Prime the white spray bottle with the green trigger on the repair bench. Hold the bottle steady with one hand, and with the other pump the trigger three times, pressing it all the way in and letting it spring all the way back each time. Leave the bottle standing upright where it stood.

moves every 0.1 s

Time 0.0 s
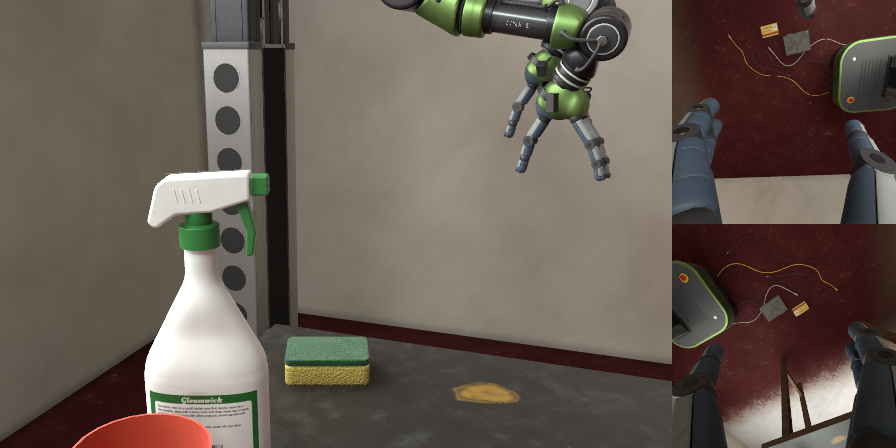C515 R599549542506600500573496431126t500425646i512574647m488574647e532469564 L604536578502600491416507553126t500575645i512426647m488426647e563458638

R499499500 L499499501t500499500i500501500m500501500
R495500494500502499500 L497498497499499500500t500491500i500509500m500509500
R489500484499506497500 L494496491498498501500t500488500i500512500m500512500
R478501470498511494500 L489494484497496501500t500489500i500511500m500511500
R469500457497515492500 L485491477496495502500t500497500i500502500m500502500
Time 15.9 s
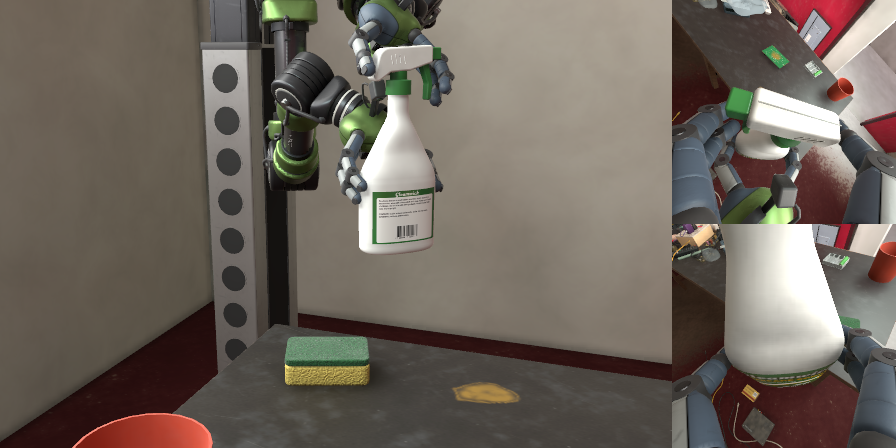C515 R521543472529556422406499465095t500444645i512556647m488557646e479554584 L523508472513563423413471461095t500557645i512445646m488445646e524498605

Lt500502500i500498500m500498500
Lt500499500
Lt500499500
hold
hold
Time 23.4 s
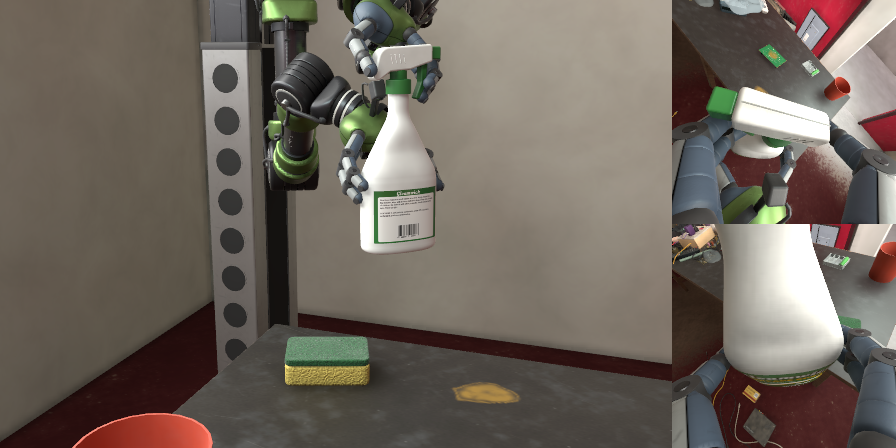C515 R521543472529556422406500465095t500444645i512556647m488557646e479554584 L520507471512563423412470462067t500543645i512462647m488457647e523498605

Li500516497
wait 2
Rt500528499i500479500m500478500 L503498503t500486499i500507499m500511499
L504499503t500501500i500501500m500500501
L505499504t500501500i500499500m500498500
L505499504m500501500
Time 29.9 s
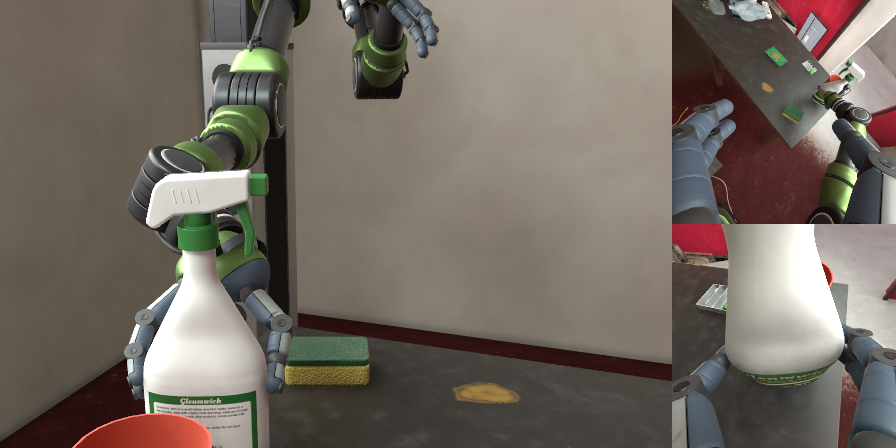C515 R472567384499557418400499500099t500442645i512558647m488559647e468519515 L519492491512563423412471462104t500561645i512440647m488440647e523511612

Rt500497500i500503500m500503500
Rt500492500i500508500m500507500
Rt500485500i500515500m500510501
Rm500509501
Rt500491500m500508500
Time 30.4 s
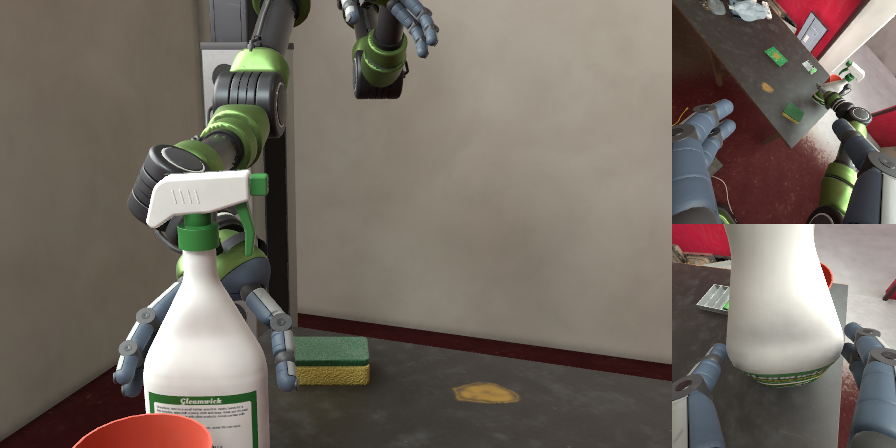C515 R472567384499557418400499500125t500428645i512572647m488569647e468519515 L519492491512563423412471462104t500561645i512440647m488440647e523511612

Ri500501500
hold
hold
R500496506
R500490514
R500483524
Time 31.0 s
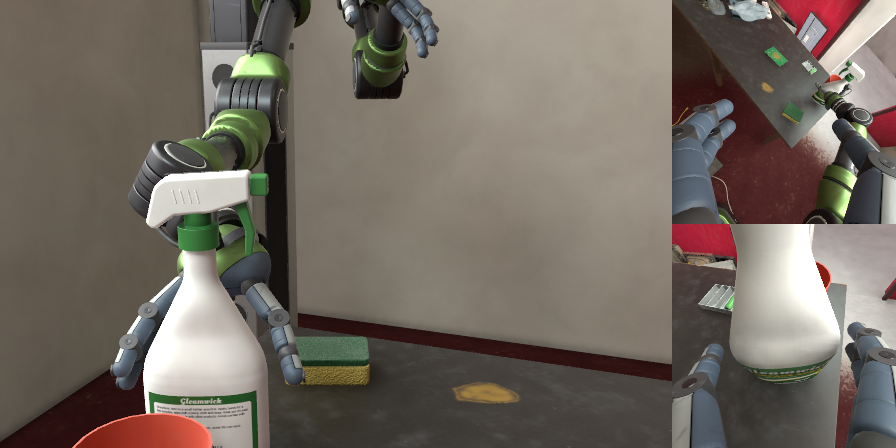C515 R472566387499557418400499500126t500425645i512573647m488574647e468521517 L519492491512563423412471462104t500561645i512440647m488440647e523511612

R500475535
R500470542
R500468546
R500470543
R500473539
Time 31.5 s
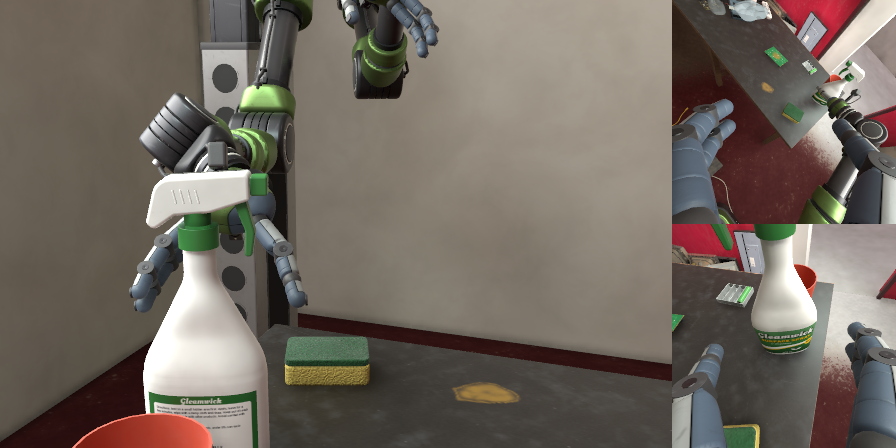C515 R472554404499557418400499501126t500425645i512573647m488574647e470536533 L519492491512563423412471462104t500561645i512440647m488440647e523511612

R500477532
R500482525
R500488516
R500493509
hold
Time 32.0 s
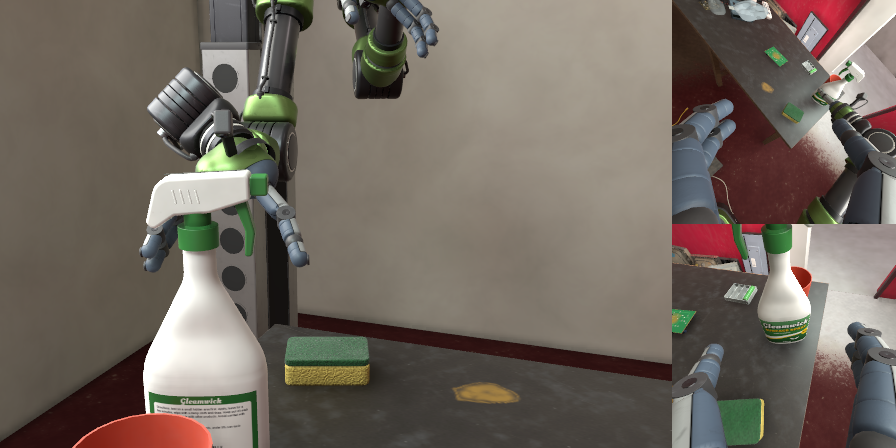C515 R472548412499557418400499501126t500425645i512573647m488574647e470541539 L519492491512563423412471462104t500561645i512440647m488440647e523511612

hold
hold
hold
hold
R500500500
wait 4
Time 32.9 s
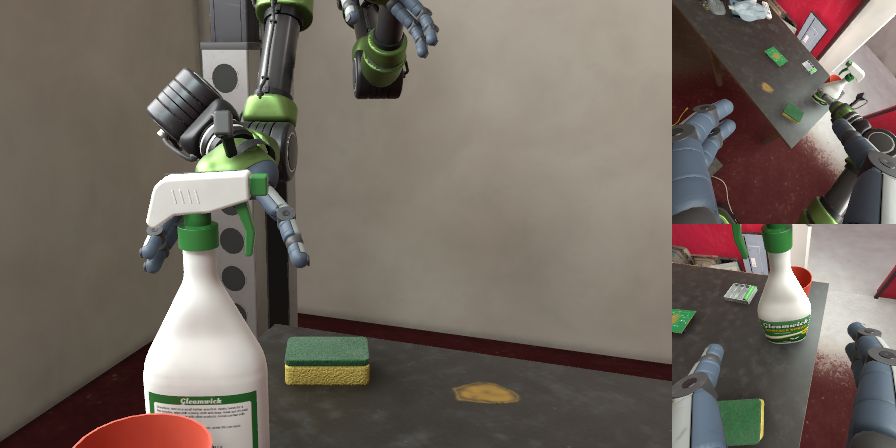C515 R472548412499557418400499500126t500425645i512573647m488574647e470541539 L519492491512563423412471462104t500561645i512440647m488440647e523511612

hold
hold
hold
hold
hold
